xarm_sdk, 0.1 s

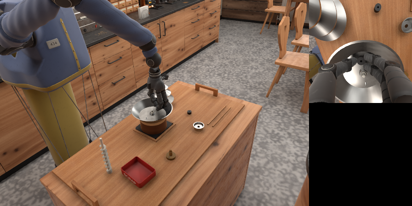R 706 78 136, 0 0 -100, 93 -38 0, 18, tips 0 -21 176, 15 19 178, -15 19 178. Base. Camera 1296 -820 863, -47 69 -55, 85 51 -8
arm.set_servo_cartesian([705.8, 77.8, 136.4, 179.9, -0.1, 67.8])
arm.set_gripper_position(99)
arm.move_thumb(0.0, -21.5, 176.3)
arm.move_index(15.2, 18.9, 178.2)
arm.move_middle(-15.2, 18.5, 178.2)
base.move(0.0, 0.0, 0.0)

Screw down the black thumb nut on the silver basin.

arm.set_servo_cartesian([706.5, 78.1, 135.3, 179.6, -0.4, 75.8])
arm.set_gripper_position(73)
arm.move_thumb(0.0, -22.5, 176.3)
arm.move_index(15.2, 13.9, 178.2)
arm.move_middle(-15.2, 13.5, 178.2)
